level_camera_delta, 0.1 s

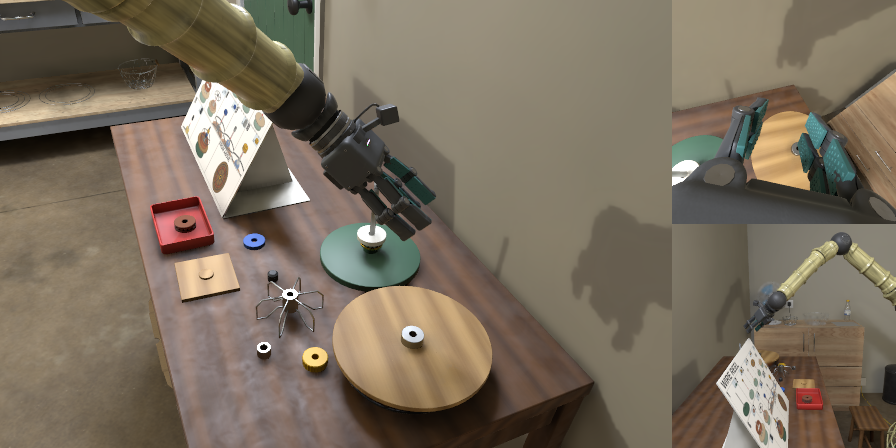R 128 465 658, 75 64 -18, -23 1 -97, 52. Camera 697, 2 60 80, 100 -4 0

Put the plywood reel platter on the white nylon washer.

R508531460500501500500
